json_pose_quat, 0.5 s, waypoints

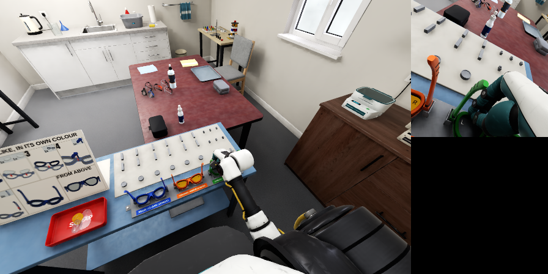R 435 -245 47, 7 18 -98, 100 -8 6, 0, tips 15 44 123, 24 49 125, 6 48 124, -10 41 57, -21 40 52. Base. Head -23 47. Camera 62 -34 714, 63 -26 -73, -39 -92 0
{"arm": {"position": [0.435, -0.245, 0.047], "rotation": [0.042, -0.729, -0.678, -0.089], "gripper": 0.000, "thumb": [0.015, 0.044, 0.123], "index": [0.024, 0.049, 0.125], "middle": [0.006, 0.048, 0.124], "ring": [-0.010, 0.041, 0.057], "little": [-0.021, 0.040, 0.052]}, "base": [0.000, 0.000, 0.000], "head": [-0.400, 0.822]}

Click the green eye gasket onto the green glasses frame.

{"arm": {"position": [0.434, -0.246, 0.053], "rotation": [0.048, -0.729, -0.677, -0.091], "gripper": 0.001, "thumb": [0.017, 0.059, 0.117], "index": [0.021, 0.042, 0.122], "middle": [0.005, 0.042, 0.121], "ring": [-0.010, 0.044, 0.055], "little": [-0.021, 0.041, 0.051]}}
